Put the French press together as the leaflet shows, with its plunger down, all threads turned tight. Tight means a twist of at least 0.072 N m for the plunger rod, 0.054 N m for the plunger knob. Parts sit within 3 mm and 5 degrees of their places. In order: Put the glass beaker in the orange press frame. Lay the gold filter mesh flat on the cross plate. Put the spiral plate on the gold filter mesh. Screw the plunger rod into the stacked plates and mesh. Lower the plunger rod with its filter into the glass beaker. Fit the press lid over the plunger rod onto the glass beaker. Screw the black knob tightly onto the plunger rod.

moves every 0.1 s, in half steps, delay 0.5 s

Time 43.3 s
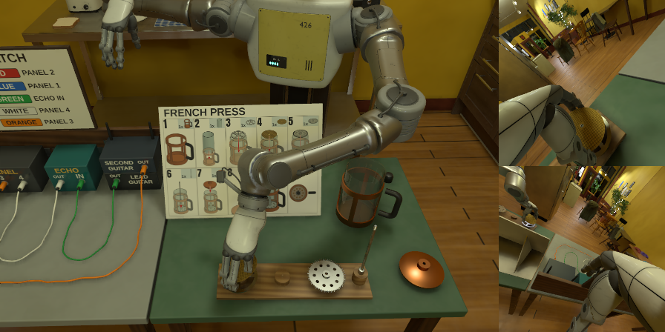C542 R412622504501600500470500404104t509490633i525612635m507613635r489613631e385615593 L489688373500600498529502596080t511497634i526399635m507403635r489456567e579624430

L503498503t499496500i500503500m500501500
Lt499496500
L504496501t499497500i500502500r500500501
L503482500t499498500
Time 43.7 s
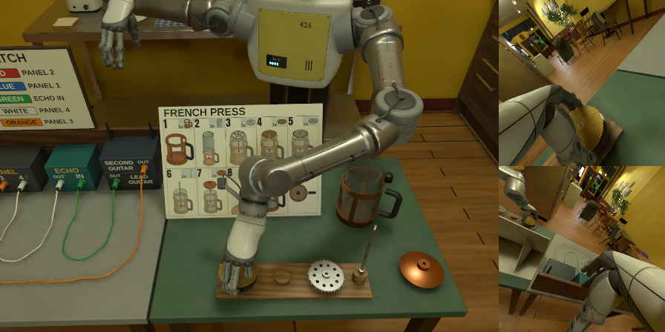C542 R412622504501600500470500404104t509490633i525612635m507613635r489613631e385615593 L490691373500600498529502596079t511497634i526400635m507403635r489456567e578626431

L501470501t499498500m500499500r500500502e500494500
L500464503t499499500
L503470503t499499500
L503478503t499498500
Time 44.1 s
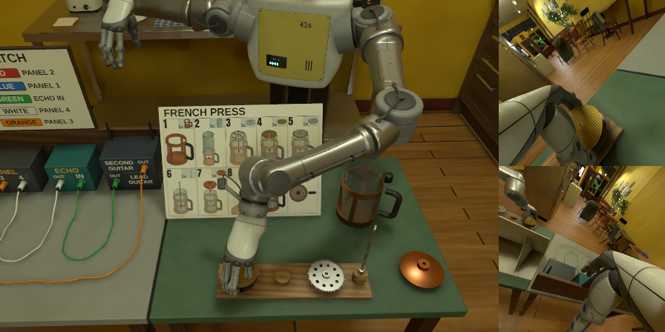C542 R412622504501600500470500404104t509490633i525612635m507613635r489613631e385615593 L490691373499600498529502596077t511496634i526400635m507404635r489456567e578626431

L503490503t500498500r500500501
Lt500498500
L503496500t500498500
hold
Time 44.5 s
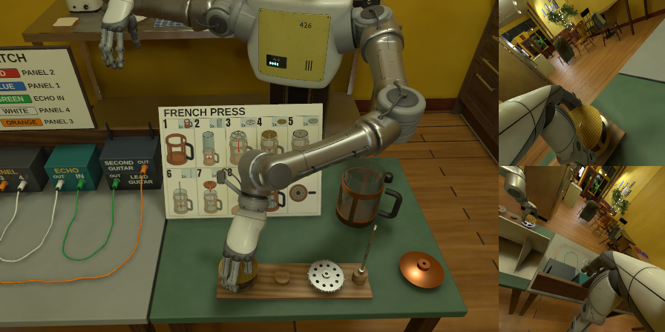C542 R412622504501600500470500404104t509490633i525612635m507613635r489613631e385615593 L490685373499600498529502596078t511496634i526400635m507403635r489456569e579624430

hold
hold
L503512500
L503526500
